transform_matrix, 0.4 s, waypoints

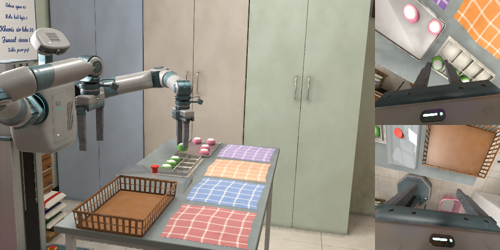R 403 -333 201, 0 0 -100, 0 -100 0, 128. L 604 204 71, 0 1 -100, 67 -75 0, 45. Base. Camera 1005 -1646 569, -20 96 -21, 98 20 2
right matrix: 1.000 0.000 -0.003 0.403 0.000 -1.000 0.001 -0.333 -0.003 -0.001 -1.000 0.201; gripper: 0.128
left matrix: 0.746 0.666 0.003 0.604 0.665 -0.746 0.008 0.204 0.007 -0.004 -1.000 0.071; gripper: 0.045
base: 0.000 0.000 0.000

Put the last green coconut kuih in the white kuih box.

right matrix: 1.000 0.001 -0.002 0.403 0.001 -1.000 0.000 -0.332 -0.002 0.000 -1.000 0.202
left matrix: 0.746 0.665 0.002 0.595 0.665 -0.746 -0.001 0.180 0.000 0.002 -1.000 0.060; gripper: 0.043
